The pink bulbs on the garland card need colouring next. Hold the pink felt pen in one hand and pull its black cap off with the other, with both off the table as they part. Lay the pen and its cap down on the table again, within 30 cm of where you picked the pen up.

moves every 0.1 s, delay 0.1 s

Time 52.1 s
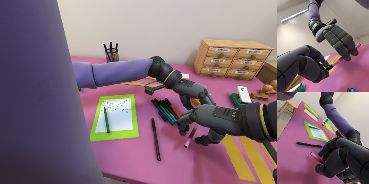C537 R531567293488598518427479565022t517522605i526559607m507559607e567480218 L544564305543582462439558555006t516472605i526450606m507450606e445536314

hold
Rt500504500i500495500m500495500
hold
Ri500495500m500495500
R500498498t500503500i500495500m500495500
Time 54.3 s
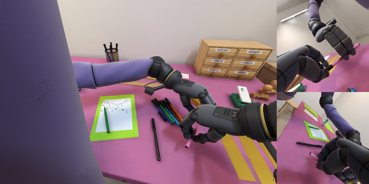C537 R531567293488598518426479565004t517529605i526548607m507548607e567479218 L544564305543582462439558555005t516471605i526450606m507450606e445536314

Lt500506500i500493500m500493500
Li500494500m500494500
hold
hold
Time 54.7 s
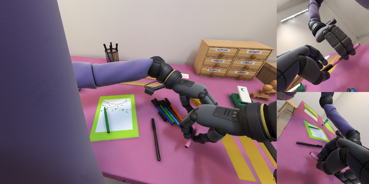C537 R531567293488598518427479565004t517529605i526548607m507548607e567479218 L544564305543582462439558555017t516476605i526444606m507444606e445536314

L500499499501500501500
L500498498503500503500
L501498498506500506500
L502498498509500510500
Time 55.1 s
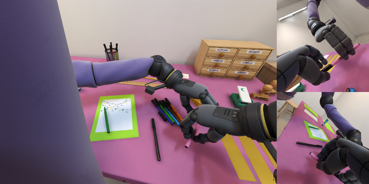C537 R531567293488598518427479565004t517529605i526548607m507548607e567479218 L544564305540584464437554556020t516477605i526442606m507442606e445535314

L502498498511499513500
L502498497513499514500
L501499497513499514500
L502499497513499514500
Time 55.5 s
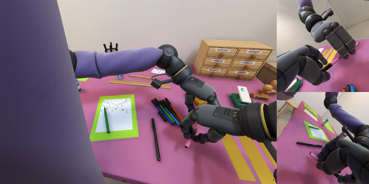C537 R531567293488598518427479565004t517529605i526548607m507548607e567479218 L545565305523595480429530563020t516477605i526442606m507442606e447531320

L502499497512500514500
L502499497512500513500
L502498497510500511500
L501498497507499508500
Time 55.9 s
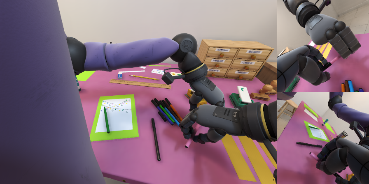C537 R531567293488598518427479565004t517529605i526548607m507548607e567479218 L545565305503600499425503566020t516477605i526442606m507442606e454527323

L500499499504499504500
hold
L500498499
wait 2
Rt502518493i500487493m500494497 L501498497500502500500
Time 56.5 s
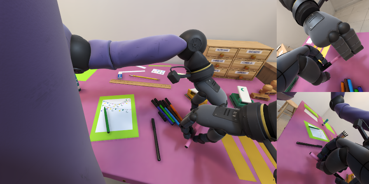C537 R531567293488598518427479565004t517529605i526548607m507548607e567479218 L545565305498600504424496565020t516477605i526442606m507442606e458526324

Rt502519493 L502499496500503501500t500495500i500504500m500504500
Rt502520492i500486492m500493497 L502499496
Li500504500m500504500
Lt500496500i500505500m500505500
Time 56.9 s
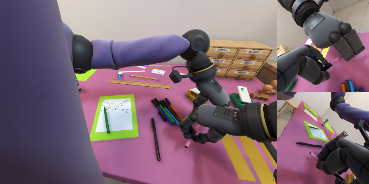C537 R531567293488598518427479565003t517529605i526547606m507547606e567479218 L546565304497600503426495567014t516475605i526445606m507445606e459526323

Lt500497500
Lt500496500i500504500m500504500
Lt500501500i500505500
Lt501497499i500502499m500501499
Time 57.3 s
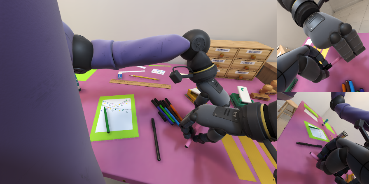C537 R531567293488598518427479565003t517529605i526547606m507547607e567479218 L546565304497600504426495567007t516472606i526449607m507449607e459526323

Lt501489496i500506497m500503498
Lt502481493i500510494m500505497
Lt502481492i500512494m500506497
Lt502482493
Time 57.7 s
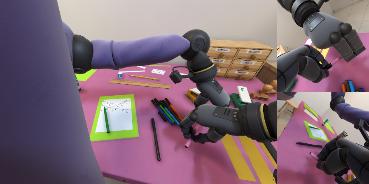C537 R531567293488598518427479565003t517529605i526547606m507547607e567479218 L546565304497600504426495567004t517470605i526450606m507450606e459526323

hold
Lt502483494
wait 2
Lt501491497i500506497m500503499
Lt500500499i500501500m500501500
Lt500502500i500498500m500498500
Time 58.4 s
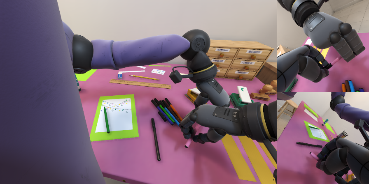C537 R531567293488598518427479565003t517529605i526547606m507547607e567479218 L546565304497600504426495567004t517469605i526450606m507450606e459526323

Lt500503500i500497500m500497500
hold
Li500498500m500498500
Lt500501500
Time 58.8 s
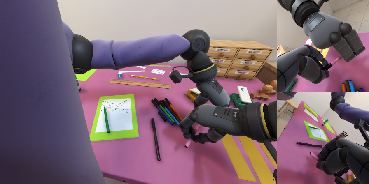C537 R531567293488598518427479565003t517529605i526547606m507547607e567479218 L546565304497600504426495567010t517472605i526447606m507447606e459526323

Lt500502500i500498500m500498500
hold
L500499499
L500500499t500497500i500504500m500504500
hold
L499499499
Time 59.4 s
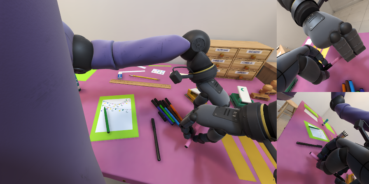C537 R531567293488598518427479565003t517529605i526547606m507547607e567479218 L546566304497600504426495567011t516473605i526447606m507447606e459526323

Lt500497500i500504500m500504500
Lt500502500i500504500m500500501
Lt501498500i500502500m500501500
Lt501490497i500506497m500502498
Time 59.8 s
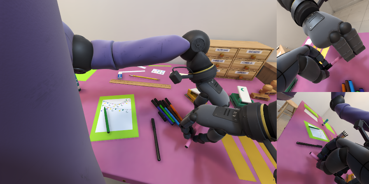C537 R531567293488598518427479565003t517529605i526547606m507547607e567479218 L546566304497600503426495567008t516473605i526449607m507449607e459526323

Lt502482494i500510495m500505497
Lt502481493i500512494m500506497
Li500512494m500507497
Li500513494
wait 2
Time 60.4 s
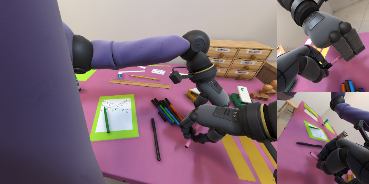C537 R531567293488598518427479565003t517529605i526547606m507547607e567479218 L546566304497600504426495567004t517470605i526450606m507450606e459526323

L500498499
L501498500
L503499502
L504499504
L505498505
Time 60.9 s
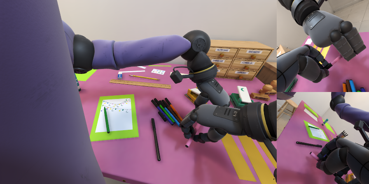C537 R532567293488598518427479565003t517529605i526547606m507547607e567479218 L547566304496600503426495567004t517470605i526450606m507450606e460526323

R497499497500499500500 L505497506
L506497507
L506498506
R500498499 L507499507
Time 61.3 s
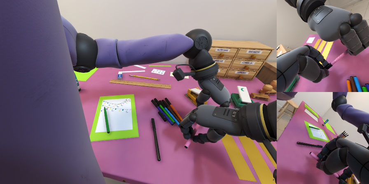C537 R531567293488598518426480564003t517529605i526547606m507547607e567479218 L549566307497600503426495567004t517470605i526450606m507450606e462525323

L509498509
L509498510
L508499509
L506498506
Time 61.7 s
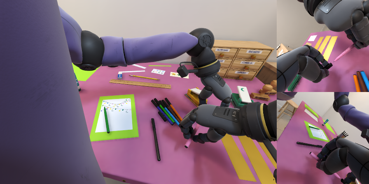C537 R531567293488598518426479564003t517529605i526547606m507547607e567479218 L553566312497600503426495567004t517470605i526450606m507450606e466524323

L503498503
L501498501
hold
hold
R499501498499500500500 L500501499500500499500
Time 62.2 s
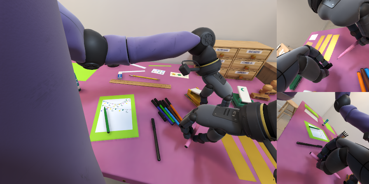C537 R531567293488598518426480564003t517529605i526547606m507547607e567479218 L554566313497600503426495567004t517470605i526450606m507450606e468523323

R498505498497500501500 L499505500499500498500
R496509498496501501500 L499510500498500498500
R496512498496501501500 L499513500498499498500
R497513498 L499514500
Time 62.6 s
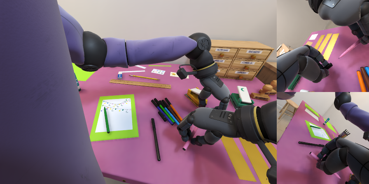C537 R530570292487598513427482566003t517529605i526547606m507547607e565480219 L555569313499600501426499567004t517470605i526450606m507450606e467524322

R499511498499500500500 L499512499
R499509498 L499509498t500483493i500512494
R499507499 L499507499
R500504499 L500504499
